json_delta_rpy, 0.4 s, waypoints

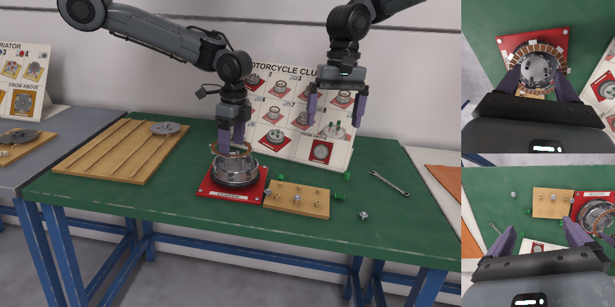R 147 -287 222, -11 -2 -99, -17 99 0, 94. L 186 -44 110, 0 0 -100, 95 -30 0, 68. Base. Camera -579 -187 488, 87 17 -46, 20 -98 3

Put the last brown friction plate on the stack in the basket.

{"right": {"position": {"x": 0.2, "y": 0.3, "z": 0.0}, "rotation": {"roll": 0.1, "pitch": 0.0, "yaw": 0.0}}, "left": {"position": {"x": -9.1, "y": -14.6, "z": -0.1}, "rotation": {"roll": 0.0, "pitch": 0.0, "yaw": -0.5}, "grip": 0.77}, "base": {"forward": -0.1, "left": 0.1, "turn_left": 0.0}}
